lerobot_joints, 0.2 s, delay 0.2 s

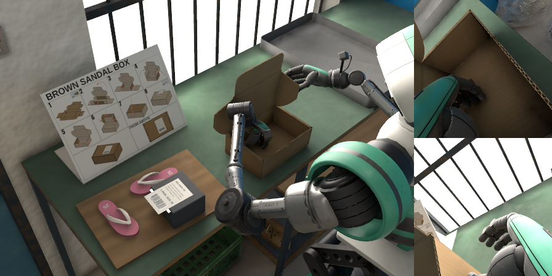R joints 2 25 8 114 64 -46 43, 531 -207 982, 34 87 -34, 93 -36 0, 50, tips 15 14 125, 21 80 126, 4 79 125, -13 80 121, -28 82 109. L joints 50 20 -53 87 63 -76 -43, 477 -7 843, 6 13 -99, -1 99 13, 70, tips 15 -4 124, 21 -89 126, 4 -89 125, -12 -90 122, -28 -92 108. Torso joints 278. Base. Camera -189 792 1867, 54 -48 -69, -66 -75 1
{"right_j1.pos": 2.5, "right_j2.pos": 25.0, "right_j3.pos": 8.2, "right_j4.pos": 113.9, "right_j5.pos": 63.9, "right_j6.pos": -46.1, "right_j7.pos": 42.5, "right_grip.pos": 52, "right_thumb_x.pos": 15.1, "right_thumb_y.pos": 14.4, "right_thumb_z.pos": 124.6, "right_index_x.pos": 20.7, "right_index_y.pos": 79.5, "right_index_z.pos": 125.6, "right_middle_x.pos": 4.1, "right_middle_y.pos": 79.3, "right_middle_z.pos": 125.2, "right_ring_x.pos": -12.7, "right_ring_y.pos": 80.1, "right_ring_z.pos": 121.4, "right_little_x.pos": -27.6, "right_little_y.pos": 81.9, "right_little_z.pos": 109.2, "left_j1.pos": 49.7, "left_j2.pos": 20.0, "left_j3.pos": -53.0, "left_j4.pos": 86.6, "left_j5.pos": 63.4, "left_j6.pos": -76.5, "left_j7.pos": -43.2, "left_grip.pos": 73, "left_thumb_x.pos": 15.1, "left_thumb_y.pos": -4.2, "left_thumb_z.pos": 124.2, "left_index_x.pos": 21.1, "left_index_y.pos": -88.8, "left_index_z.pos": 125.7, "left_middle_x.pos": 4.0, "left_middle_y.pos": -89.2, "left_middle_z.pos": 125.4, "left_ring_x.pos": -12.4, "left_ring_y.pos": -90.2, "left_ring_z.pos": 122.0, "left_little_x.pos": -27.9, "left_little_y.pos": -91.6, "left_little_z.pos": 108.2, "t1.pos": 277.8, "forward.pos": 0.0, "left.pos": 0.0, "turn_left.pos": 0.0}

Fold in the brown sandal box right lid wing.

{"right_j1.pos": 10.4, "right_j2.pos": 27.4, "right_j3.pos": 2.5, "right_j4.pos": 106.7, "right_j5.pos": 77.0, "right_j6.pos": -52.3, "right_j7.pos": 31.7, "right_grip.pos": 56, "right_thumb_x.pos": 17.0, "right_thumb_y.pos": 10.6, "right_thumb_z.pos": 125.1, "right_index_x.pos": 20.7, "right_index_y.pos": 79.9, "right_index_z.pos": 125.1, "right_middle_x.pos": 4.1, "right_middle_y.pos": 78.8, "right_middle_z.pos": 125.7, "right_ring_x.pos": -12.8, "right_ring_y.pos": 80.0, "right_ring_z.pos": 121.4, "right_little_x.pos": -28.0, "right_little_y.pos": 82.4, "right_little_z.pos": 109.0, "left_j1.pos": 49.8, "left_j2.pos": 19.3, "left_j3.pos": -54.2, "left_j4.pos": 85.3, "left_j5.pos": 62.1, "left_j6.pos": -76.6, "left_j7.pos": -42.9, "left_grip.pos": 80, "left_thumb_x.pos": 14.9, "left_thumb_y.pos": -4.7, "left_thumb_z.pos": 124.0, "left_index_x.pos": 21.2, "left_index_y.pos": -102.3, "left_index_z.pos": 124.1, "left_middle_x.pos": 4.0, "left_middle_y.pos": -88.9, "left_middle_z.pos": 125.4, "left_ring_x.pos": -12.4, "left_ring_y.pos": -90.0, "left_ring_z.pos": 122.0, "left_little_x.pos": -27.9, "left_little_y.pos": -91.5, "left_little_z.pos": 108.3, "t1.pos": 277.2, "forward.pos": 0.0, "left.pos": 0.0, "turn_left.pos": 0.0}
